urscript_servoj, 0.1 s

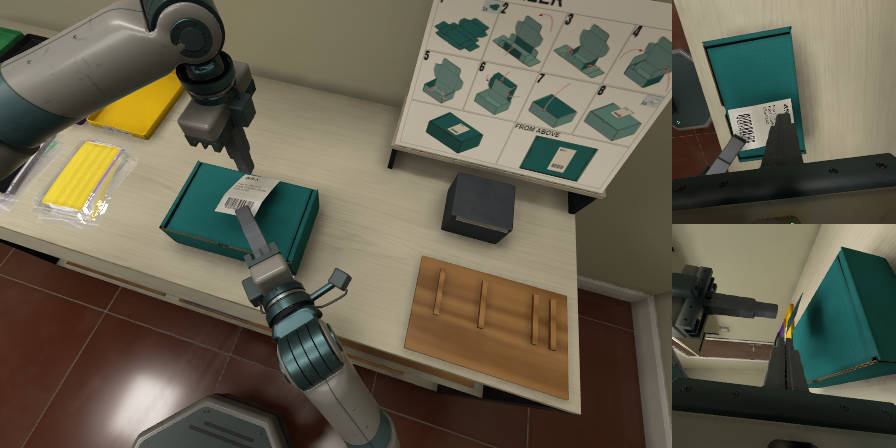R joints 33 24 -22 129 45 -61 -83, 643 -51 144, 69 71 -16, -11 -12 -99, 0. L joints 102 0 -83 49 94 -103 -40, 730 -18 163, 0 0 -100, 100 1 0, 0. Torso joints 538. Base. Camera 446 -273 629, 42 12 -90, 29 -96 0
servoj([0.5745, 0.4232, -0.3758, 2.2537, 0.7807, -1.0566, -1.4551]) # right
rq_move(255) # right
servoj([1.7755, 0.0085, -1.4400, 0.8535, 1.6395, -1.8026, -0.6922]) # left
rq_move(255) # left
set_torso([0.538])
set_base([0.000, 0.000, 0.0000])

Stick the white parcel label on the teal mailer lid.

servoj([0.5670, 0.4197, -0.3815, 2.2529, 0.7746, -1.0504, -1.4587]) # right
servoj([1.7756, 0.0036, -1.4395, 0.8493, 1.6381, -1.8011, -0.6921]) # left
set_base([0.000, 0.000, 0.0002])
